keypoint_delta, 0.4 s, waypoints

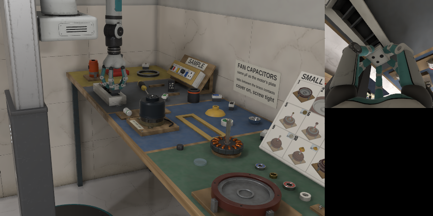R -211 459 1655, 0 100 0, 43 0 -90, 47, tips 0 -31 147, 28 -9 146, 18 25 146, -18 26 146, -28 -9 146. Base. Camera 544, 1 32 95, 100 -2 0

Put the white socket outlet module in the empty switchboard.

R499504500507501486494501513t500512495i487503494m497488496r504490496l511503495 B500500500
